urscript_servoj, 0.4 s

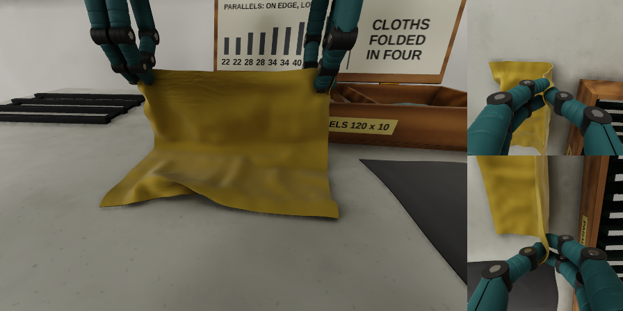R joints 124 50 -95 103 110 -75 74, 454 -57 120, -1 1 -100, 100 0 -1, 0, tips 0 -6 146, 12 5 147, -12 3 148. L joints 131 68 -108 113 -69 70 63, 448 171 124, 1 0 -100, 100 0 1, 0, tips 0 8 146, 12 -3 147, -12 -6 147. Torso joints 440. Base. Head 8 30. Camera 194 13 153, 86 12 -50, 14 -99 0
servoj([2.1689, 0.8762, -1.6526, 1.7964, 1.9119, -1.3132, 1.2965]) # right
rq_move(255) # right
set_thumb([0.000, -0.006, 0.146]) # right
set_index([0.012, 0.005, 0.147]) # right
set_middle([-0.012, 0.003, 0.148]) # right
servoj([2.2894, 1.1864, -1.8836, 1.9726, -1.2044, 1.2203, 1.1056]) # left
rq_move(255) # left
set_thumb([0.000, 0.008, 0.146]) # left
set_index([0.012, -0.003, 0.147]) # left
set_middle([-0.012, -0.006, 0.147]) # left
set_torso([0.440])
set_base([0.000, 0.000, 0.0000])
set_head([0.1410, 0.5234])

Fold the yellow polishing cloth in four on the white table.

servoj([2.1682, 0.8944, -1.6800, 1.9211, 1.8814, -1.2565, 1.3911]) # right
set_thumb([0.000, 0.005, 0.141]) # right
set_index([0.012, -0.003, 0.144]) # right
set_middle([-0.012, -0.007, 0.143]) # right
servoj([2.2835, 1.2177, -1.9004, 2.1023, -1.2558, 1.1768, 1.2014]) # left
set_thumb([0.000, -0.003, 0.141]) # left
set_index([0.012, 0.006, 0.143]) # left
set_middle([-0.012, 0.004, 0.143]) # left
set_torso([0.441])
